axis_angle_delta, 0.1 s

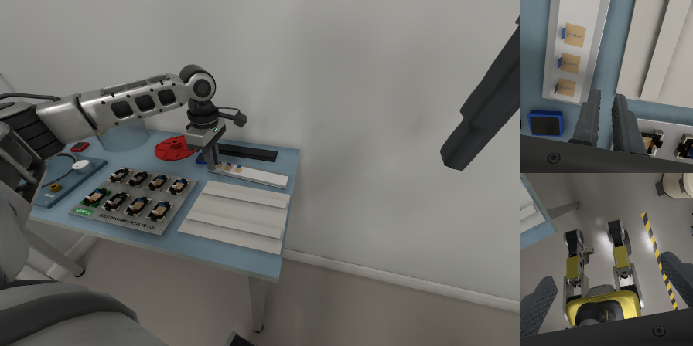R 267 -97 334, 0 0 -100, 0 -100 0, 110. L 447 331 60, -1 0 -100, -99 -14 1, 14. Base. Head 25 42. Camera 116 35 407, 67 31 -67, 42 -91 0

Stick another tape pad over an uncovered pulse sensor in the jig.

right position: 0.0 0.0 0.0; rotation: 0.54 0.84 -0.05 0.1
left position: 3.9 -2.6 -0.5; rotation: 0.00 0.00 -1.00 0.5
base: 0.0 0.0 0.0
